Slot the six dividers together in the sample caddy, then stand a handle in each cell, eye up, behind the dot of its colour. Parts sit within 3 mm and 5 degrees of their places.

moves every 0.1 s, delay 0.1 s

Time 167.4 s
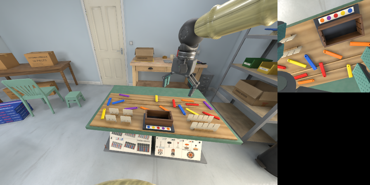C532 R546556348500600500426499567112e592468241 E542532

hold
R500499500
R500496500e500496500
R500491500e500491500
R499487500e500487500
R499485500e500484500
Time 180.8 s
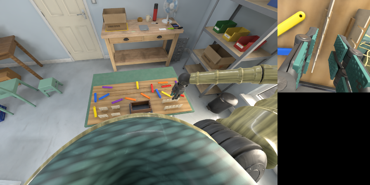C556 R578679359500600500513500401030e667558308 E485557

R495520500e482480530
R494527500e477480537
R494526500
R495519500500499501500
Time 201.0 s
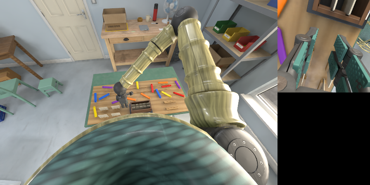C556 R465679340500600499513499401030e548545381 E485557

R451499502e463508498
R466499502e473505497
R480500501e484503498
R491500500e493502499
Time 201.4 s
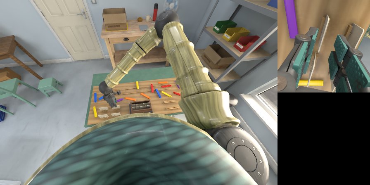C556 R444679341500600499513499401030e530548380 E485557

Re499501500
hold
hold
R500505500
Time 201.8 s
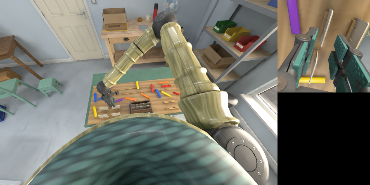C556 R441679341500600499513499401030e528548379 E485557

R500511500
R500518499e494513501
R500522499501500500500e495517502
R500518500e495514501
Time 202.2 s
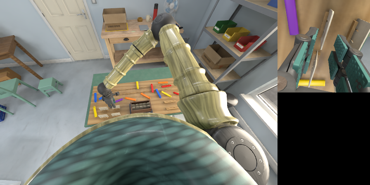C556 R441683341500600499513499401030e527551380 E485557

R500510500
R500503500
hold
R500500499500500500470
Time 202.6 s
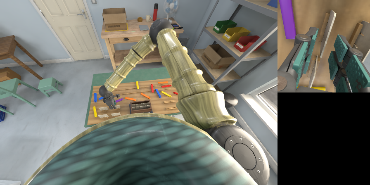C556 R441689341500600500513500401030e526555380 E485557

hold
hold
hold
hold
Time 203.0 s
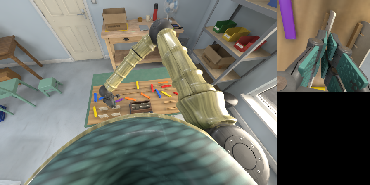C556 R441689341500600500513500401002e526555380 E485557

hold
hold
hold
hold
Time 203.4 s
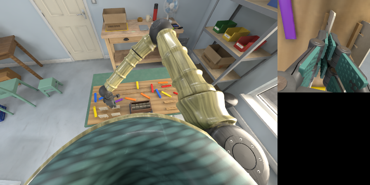C556 R441689341500600500513500401002e526555380 E485557

R500493500
R500486500
R502478500500502500500
R506474501500505500500e515483500
